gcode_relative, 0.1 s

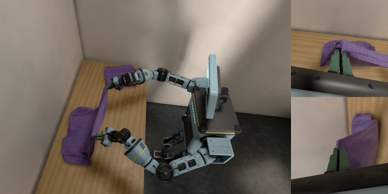R 735 -215 384, 81 12 -57, -56 -8 -82, 3. L 734 191 377, 80 -11 -58, -14 -99 0, 4. Base. Camera 570 615 1436, -10 -60 -80, -99 -4 16

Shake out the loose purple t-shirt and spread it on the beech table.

T1 G91 G1 X3.4 Y-0.3 Z0.6 A0.0 B0.0 C0.0 S0.0
T2 G91 G1 X3.2 Y-0.1 Z-0.9 A0.0 B0.0 C0.0 S0.0
M100 (base) -3.4 0.1 0.0
